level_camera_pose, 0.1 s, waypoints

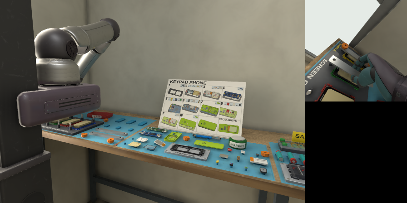R -532 266 1100, -1 100 0, -90 -1 43, 19, tips 15 30 124, 24 63 125, 7 64 125, -10 43 56, -22 42 51. Base. Camera 1130, 0 17 99, 100 -2 0
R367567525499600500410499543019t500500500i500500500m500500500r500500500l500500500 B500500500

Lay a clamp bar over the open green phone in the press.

R367569525500600500410500543004t502520494i498490497m499492497 B500499500
